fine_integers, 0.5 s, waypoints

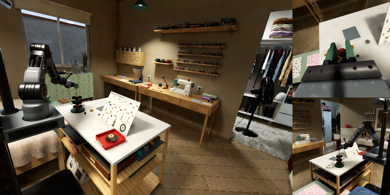R 446 358 1074, 91 -8 -41, -9 -100 0, 24. Base. Camera -70 -1037 1428, 72 62 -31, 67 -74 8
44642,35755,107393,25987,-1165,16714,2417,0,0,0

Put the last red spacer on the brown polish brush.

45631,39179,107537,25988,-1157,16755,0,1,4,-4
